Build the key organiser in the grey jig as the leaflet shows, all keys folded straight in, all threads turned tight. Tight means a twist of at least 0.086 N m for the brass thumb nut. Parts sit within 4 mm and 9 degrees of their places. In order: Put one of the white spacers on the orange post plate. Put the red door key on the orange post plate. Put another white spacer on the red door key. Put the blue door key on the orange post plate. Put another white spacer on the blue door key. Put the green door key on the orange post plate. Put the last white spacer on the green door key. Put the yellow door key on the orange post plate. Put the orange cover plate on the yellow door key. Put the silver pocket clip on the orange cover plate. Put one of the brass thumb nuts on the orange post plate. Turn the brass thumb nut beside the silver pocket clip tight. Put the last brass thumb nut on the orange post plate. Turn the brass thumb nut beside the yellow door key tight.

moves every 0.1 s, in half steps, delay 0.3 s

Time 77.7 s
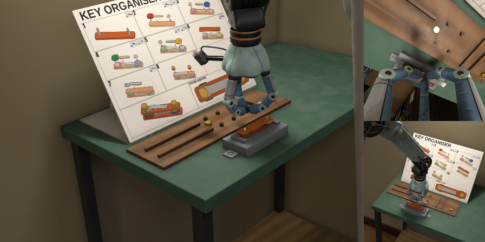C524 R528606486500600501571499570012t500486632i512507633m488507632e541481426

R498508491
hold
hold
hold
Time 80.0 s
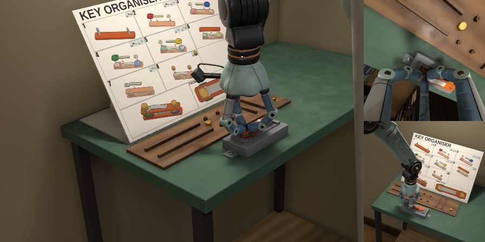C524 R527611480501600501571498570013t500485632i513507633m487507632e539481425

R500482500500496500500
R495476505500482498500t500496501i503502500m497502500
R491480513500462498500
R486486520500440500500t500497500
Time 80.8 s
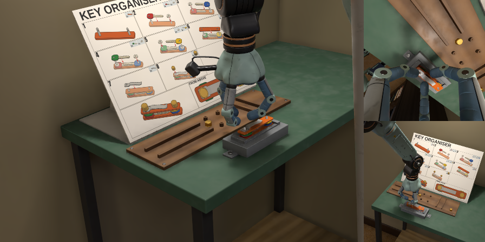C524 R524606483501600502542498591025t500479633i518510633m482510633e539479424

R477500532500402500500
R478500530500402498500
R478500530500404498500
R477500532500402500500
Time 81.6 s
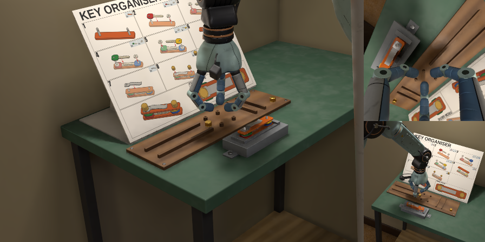C524 R514606497498600501411498545026t500479632i518511633m482511633e535489432

R486524520502438498500
R491526515500458498500
R495522507500478498500
R498516502
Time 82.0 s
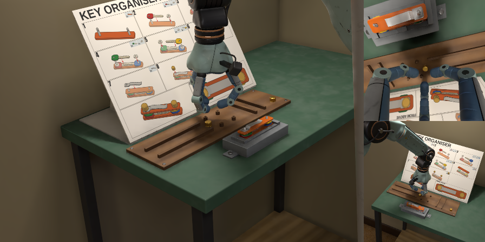C524 R510609502498600500401498488026t500479632i518511633m482511633e533495436

R500506500502500498500
hold
hold
hold
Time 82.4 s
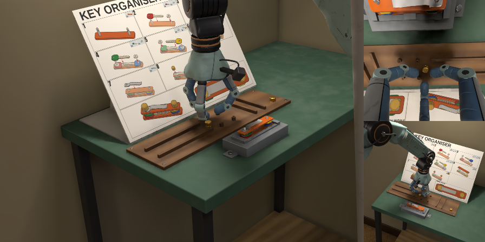C524 R510613503500600500402500479026t500479632i518511633m482511633e532498437

R500508500
R500516498
R498522500
R498522500
R500516500
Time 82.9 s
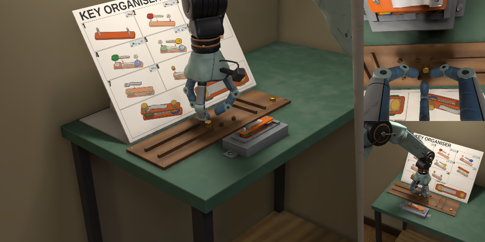C524 R510614503500600500402500479026t500479632i518511633m482511633e532498438

R500510500t500506500i495497500m504497500
hold
R500502500m504497500
Rt500504500i495497500m505497500
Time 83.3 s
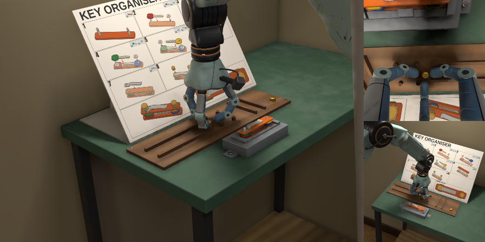C524 R509618503500600500402500479026t500479632i518511633m482511633e531500439

Rt500503500i495497500m505498500
Rt500504500i495497500m505498500
Rt500500499i498499499m501499499
Rt500501498i496497496m504498496
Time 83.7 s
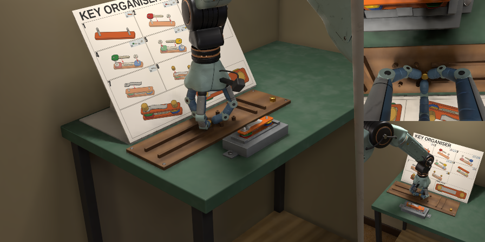C524 R509618503500600500402500479014t500485632i513508633m487507633e531500439

R500498500t500503497i494496494m506497495
R500486500
R502470498500496500500i495498496m505498497
R508454491500486500500i495498497
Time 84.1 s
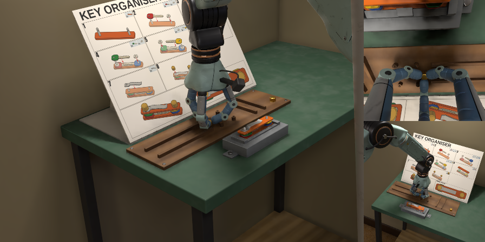C524 R509618503500600500402500479010t500487632i511506633m489506632e531500439

R512446482500472500500
R520454471500454500500
R526472462500440498500t500501500i497498498m503499499
R531486459498434498500t500502499m503499498
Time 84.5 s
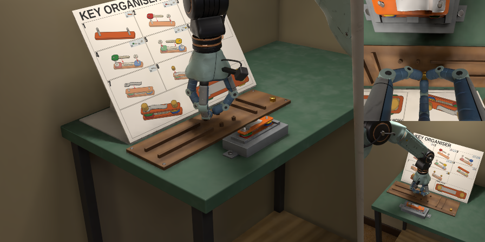C524 R510611502500600500404500472009t500487632i511506632m489506632e532496437

R531496457498432498500i496498497m504498498
R531500455500432500500t500503498i495498497m504498497
R531500455500430500500
R529500459498434498500
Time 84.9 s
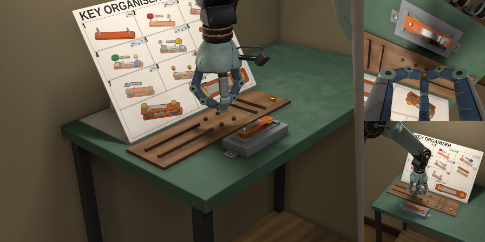C524 R517605493500600500430500429010t500487632i511506632m489506632e536486429

R528502461498438498500
R523504466500446498500
R517504475500458500500
R511508484498472500500
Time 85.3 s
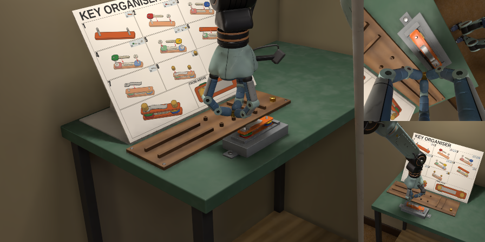C524 R523605483500600500473500404009t500487632i511506632m489506632e539480425

R508510491498486500500m503498498
R503506496500494500500t500502499i497498498m503499499
R500502498
hold
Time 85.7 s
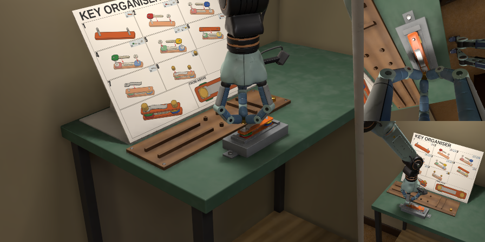C524 R526607479500600500495500400009t500487632i511506632m489506632e540479424

hold
hold
R500504500
R500508500
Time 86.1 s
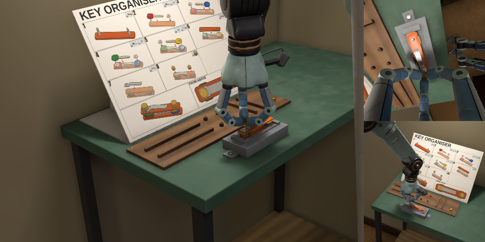C524 R526607479500600500496500400010t500487632i511506632m489506633e540479423

R500510500
R500508500
R500508500
R500508500
hold
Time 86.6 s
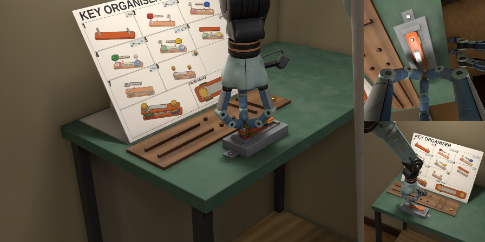C524 R526609479500600500496500400010t500487632i511506632m489506633e540480424

R500500500i496498498m503498498
hold
hold
hold
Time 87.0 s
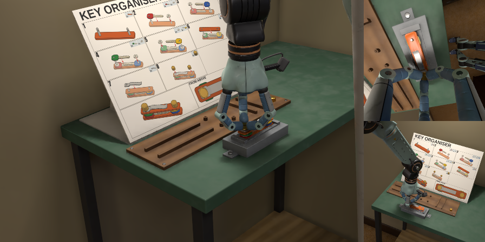C524 R526610479500600500496500400010t500487632i511506632m489506632e539480425

hold
hold
R500500498500550500500
R500500498500598500500
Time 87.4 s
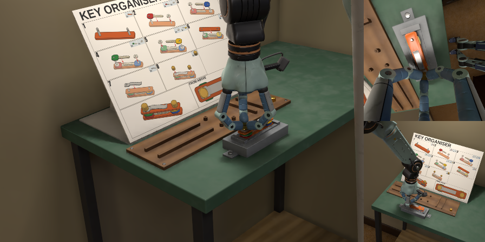C524 R526609479500600500496500400010t500487632i511506632m489506632e539480425

R500502500500616502500
R500502500500620502500m504498497
R500502500500620500500t500503498i495498497m504497497
R500502500500618500500
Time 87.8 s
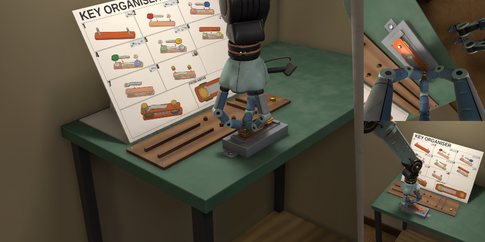C524 R526609479500600500442500419010t500487632i511506632m489506632e539480425

R500500500500620502500
R500500500500620502500
R498502500500620502500
R498502500500618502500
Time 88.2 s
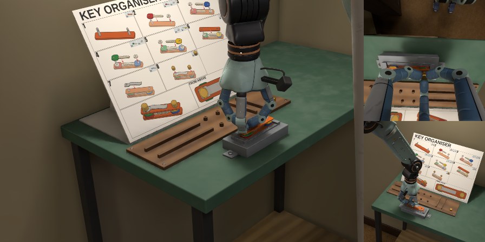C524 R526610479500600500402500483009t500487631i511506632m489506632e539480425

R500500500500618502500
R500500500500618502500
R500502500500620500500
R500502500500620500500
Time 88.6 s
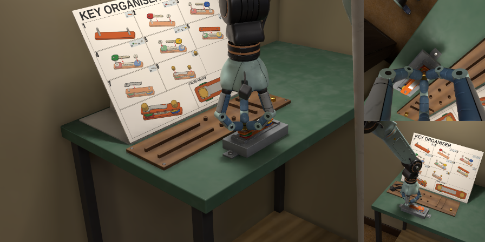C524 R526610479500600500432500574009t500487631i511506632m489506632e539480425

R500500500500620502500
R500500500500618502500
R500502500500622502500
R500502500500620502500
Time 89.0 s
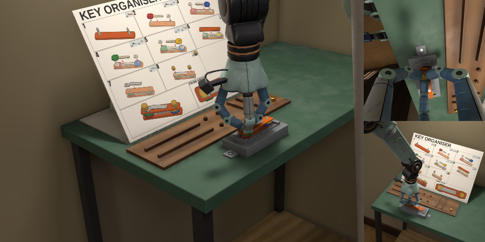C524 R526610479500600500515500599009t500487631i511506632m489506632e539480425

R500500500500618500500
R500500500500620500500
R500502500500618502500
R500502500500620502500
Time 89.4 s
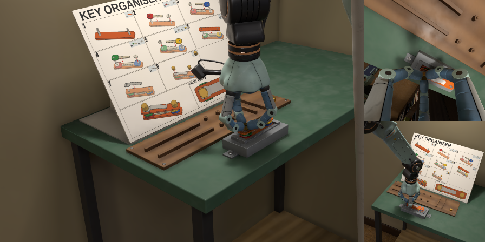C524 R526610479500600500587500550009t500487631i511506632m489506632e539480425

R500500500500618500500
R500500500500620500500
R500502500500618500500
R500502500500610500500t500502499i496499498m503498498
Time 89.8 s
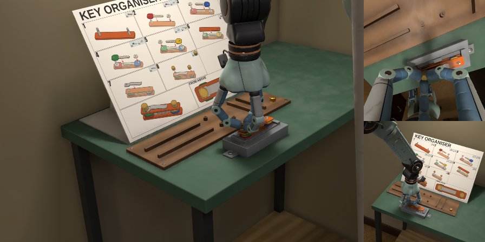C524 R526610479500600500593500464009t500487631i511506632m489506632e539480425

R500502500500572500500t500501499i499500499m501499499
Rt500499500i501501500m499500500
Rt500497500i503501500m497501500
Ri502501500m498501500
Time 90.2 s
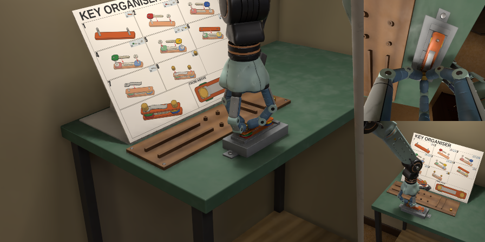C524 R526610479500600500548500412009t500487631i511506632m489506632e539480425

R500500500
Ri501501500m499501500
Rt500500501i501501500m499501500
Rt500499501i501501500
hold
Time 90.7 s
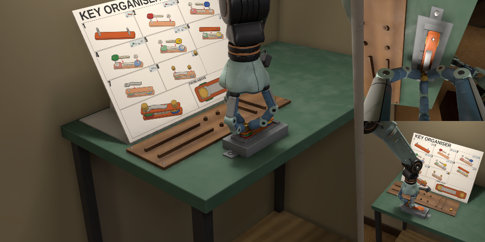C524 R526610479500600500544500410016t500484632i514507632m486507632e539480425

hold
R500498500500452500500i500501500
R500498500500402500500
R500500500500382500500
R500500500500382498500
R500500500500382498500
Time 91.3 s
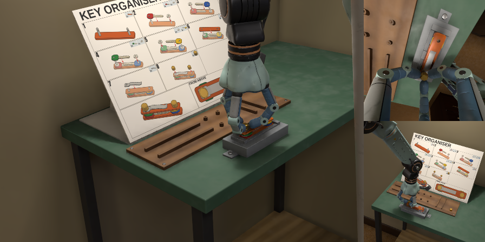C524 R526610479500600500564500423017t500483632i514508632m485508632e539480425

R500500500500382500500
R500500500500380500500
R500498500500378500500
R500498500500380498500
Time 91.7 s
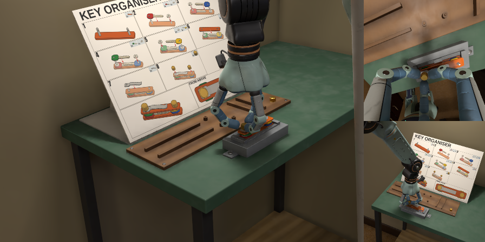C524 R526610479500600500599500512017t500483632i514509632m485508632e539480425

R500500500500382498500
R500500500500380500500
R500500500500380500500
R500500500500380498500
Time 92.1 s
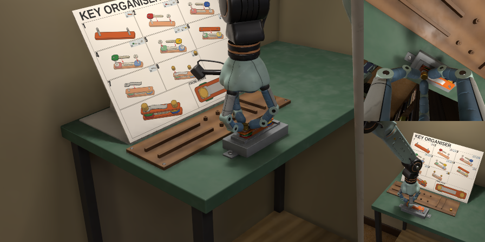C524 R526609479500600500552500585017t500483632i514509632m485508632e539480425

R500500500500380498500
R500500500500382498500
R500500500500380498500
R500500500498380498500
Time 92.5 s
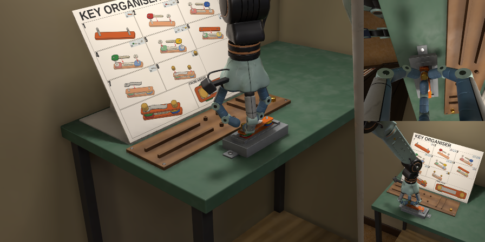C524 R526609479500600500466500594018t500483632i514509632m485508632e539480424

R500500500498378498500
R500500500500380500500
R500498500500380500500
R500498500500380498500
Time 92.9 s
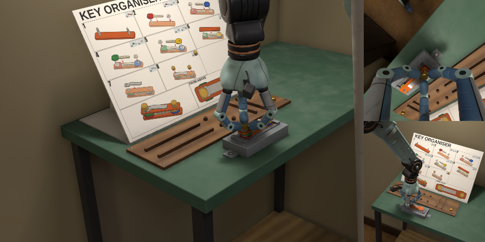C524 R526609479500600500410500543018t500483632i514509632m485508632e539480425

R500500500500382498500
R500500500500382498500
R500500500500380500500
R500500500500378500500
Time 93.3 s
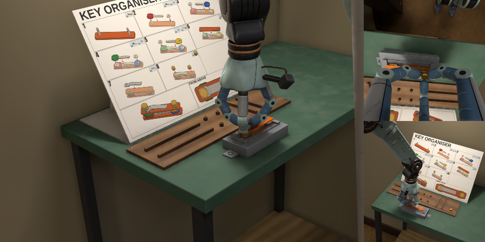C524 R526609479500600500416500446018t500483632i514509632m485508632e539480424

R500502500500390498500t500505500i496497500m504498500
R500500500500430498500
Rt500505500i496497500
R500500500t500499500i499500500m500501500
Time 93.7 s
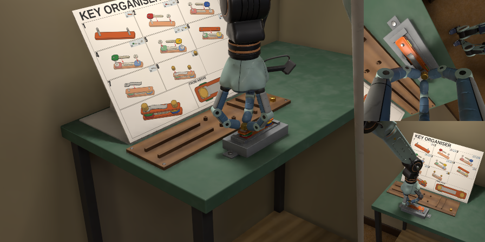C524 R526609479500600500487500401016t500484632i514508632m486507632e539480425

Rt500501499i497498498m503499498
R500500500500500500500t500503497i494497495m506497496
R500500500t500504497
Rt500503498i496498497m504498497
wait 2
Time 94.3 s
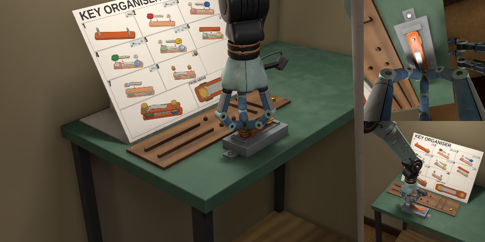C524 R526609479500600500499500400009t500487632i511506632m489506632e539480425

R500500500500550502500i496497497
R500500500500600502500m504498497
R500500500500618500500t500503498m504497497
R500500500500618500500t500504498i494497497m505496497
R500502500500618502500i494497496
R500502500500620502500
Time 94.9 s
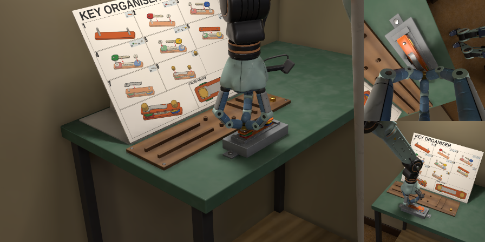C524 R526609479500600500453500412009t500487632i511506632m489506631e539480424

R500502500500620500500
R500502500500620500500
R500502498500620502500
R500502498500622502500
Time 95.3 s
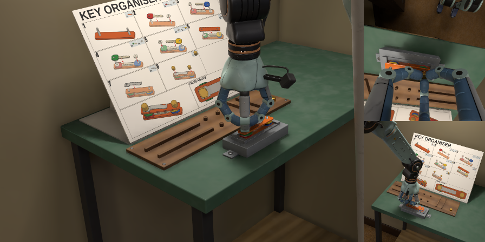C524 R526609479500600500402500481009t500487632i511506632m489506631e539480424

R500502500500618502500
R500502500500620502500
R500502500500618502500
R500502500500618502500
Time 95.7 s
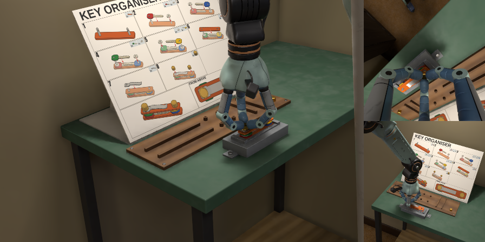C524 R526609479500600500417500556009t500487632i511506632m489506631e539480424

R500502500500620502500
R500502500500622500500
R498502500500620500500
R498502500500618502500
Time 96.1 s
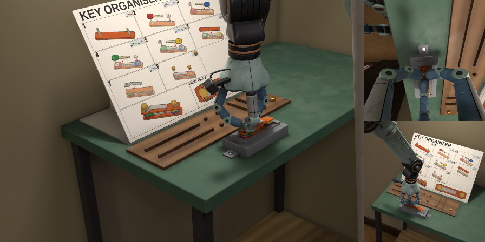C524 R526609479500600500491500600009t500487632i511506632m489506631e539480425

R500502500500618502500
R500502500500620502500
R500502500500620500500
R500502500500620500500t500504497m504495497
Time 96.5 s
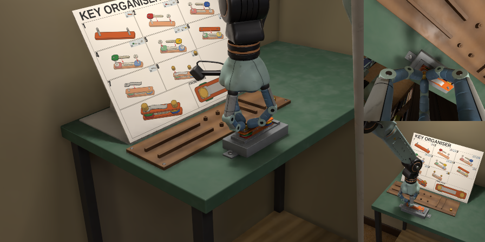C524 R526609479500600500580500561009t500488632i511506632m489506631e539480425

R500502500500618502500
R500502500500618502500
R500502500500620500500
R500502500500612500500t500503498i495498497m503497498
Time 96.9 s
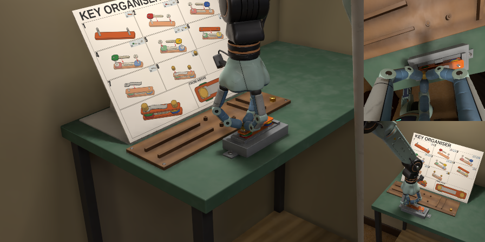C524 R526609479500600500597500476009t500487632i511506632m489506631e540480425

R500502500500570500500t500501499i498499499m501499499
Rt500499500i501501500m499501500
R500502502500504500500t500497500i503502500m497502500
hold
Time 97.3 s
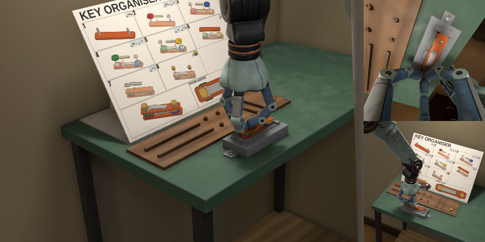C524 R526609479500600500548500412009t500487632i511505632m489505631e539480425

hold
Ri501501500
Rm499501501
Rt500499501i501501501
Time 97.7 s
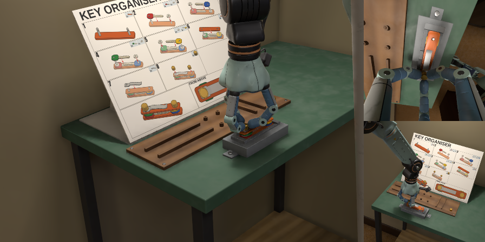C524 R526610479500600500544500410015t500484632i513507632m486507631e539480425

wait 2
R500498500500450500500
R500498500500400498500
R500500500500382498500
R500500500500382500500
R500500500500380500500
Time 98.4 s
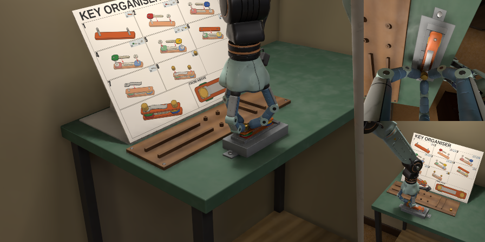C524 R526609479500600500565500424017t500483633i514508633m486508632e539480425

R500500498500380500500
R500500498500380498500
R500500500500380498500
R500500500500380500500
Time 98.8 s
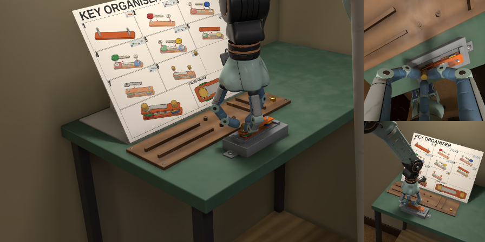C524 R526609479500600500600500502017t500483633i514508633m486508632e539480425

R500500500500380500500
R500500500500382500500
R500500500500380498500
R500500500500380498500
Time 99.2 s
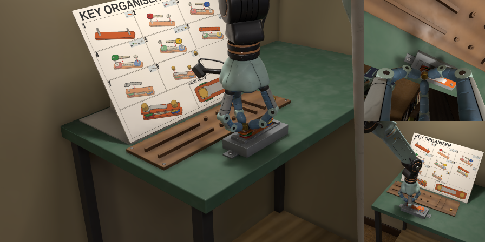C524 R526609479500600500569500573017t500483633i514508633m486508632e539480425

R500500500500380498500
R500500502500380498500
R500500500500380498500
R500500500498380498500
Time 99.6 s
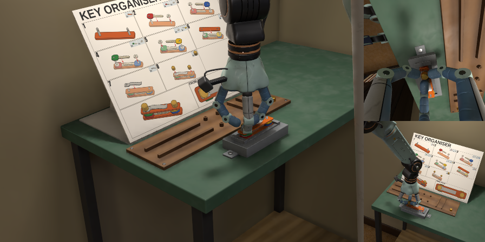C524 R526609479500600500487500599017t500483633i514508633m486508632e539480424

R500498500498380500500
R500500500500380500500
R500500500500382498500
R500500500500382498500
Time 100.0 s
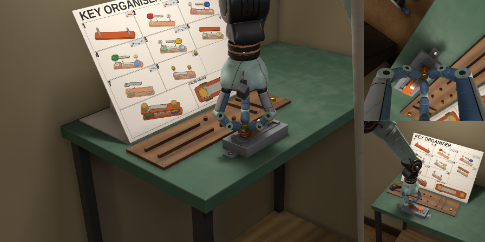C524 R526609479500600500409500542017t500483633i514508633m486508632e539480425

R500500500500380498500
R500500500500380500500
R500500500500380500500
R500500500500380498500
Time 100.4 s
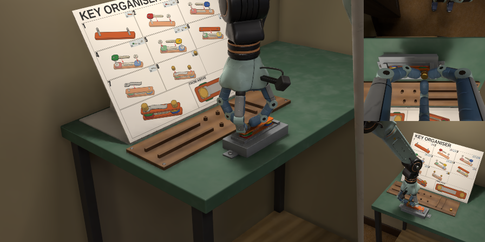C524 R526609479500600500406500466017t500483633i514508633m486508632e539480424

R500500500500390498500t500505500i496498500m504498500
R500500500500430500500
R500500500500474500500t500505500i496497500
Rt500499500i499500500m504498500
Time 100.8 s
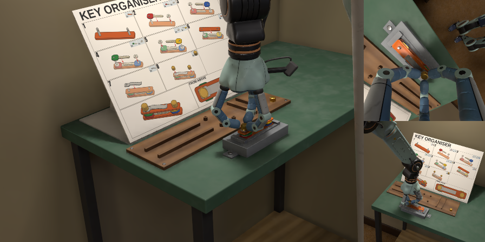C524 R526609479500600500468500405017t500483633i514508633m486508632e539480425

Rt500501499i498498498m502499499
Rt500503497i495497496m504497496
R500502500t500505496i494496495m505497495
Rt500503498i496498497m503498497
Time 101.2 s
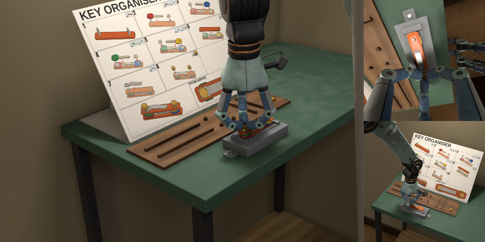C524 R526609479500600500498500400010t500487633i512506633m489506633e539480424

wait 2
R500500500500550500500m503498498
R500500500500598502500
R500502500500616502500
R500502500500620500500
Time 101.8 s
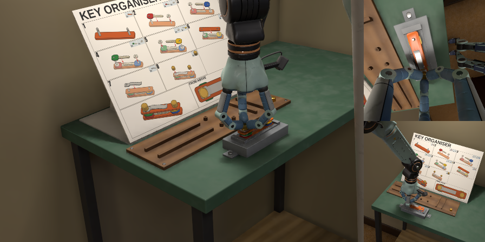C524 R526609479500600500484500401009t500488632i511506632m489506632e539480424

R500502500500620500500
R500502500500618502500
R500502500500620502500
R500502500500622502500
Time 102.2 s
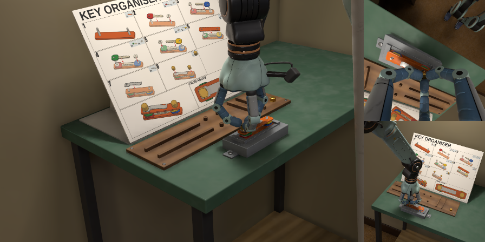C524 R526609479500600500413500450009t500488632i511506632m489506632e539480424

R500502500500620502500
R500502500500618502500
R500502500500620500500
R500502500498618500500
